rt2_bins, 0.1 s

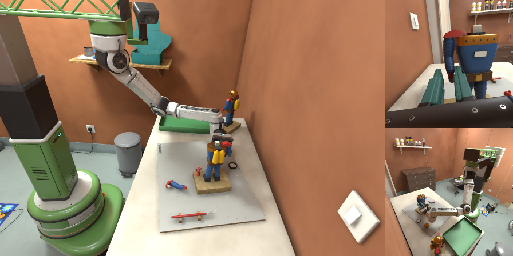R 813 -275 159, -4 -100 7, -99 5 12, 22. Base. Camera 568 -935 699, 12 84 -53, 99 -10 6

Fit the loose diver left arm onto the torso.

0 129 137 129 128 128 128 195 128 128 128
